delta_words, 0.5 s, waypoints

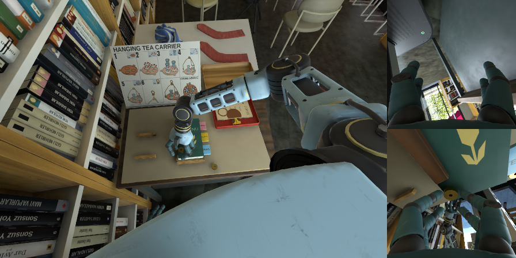R -58 652 261, -12 94 -32, 93 0 -38, 30, tips 19 -23 131, 19 23 131, -19 23 131, -19 -22 131. L -137 881 11, 52 66 54, -30 -46 84, 112, tips 19 66 131, 19 -66 131, -19 -66 131, -19 66 131. Base. Head -27 60. Camera 1531, 0 87 50, 100 0 0

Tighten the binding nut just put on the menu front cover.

R left 2 cw 3 close 6t500502500i500495500m500491500r500508500 L right 0 tipaway 0 B501500500 E500499
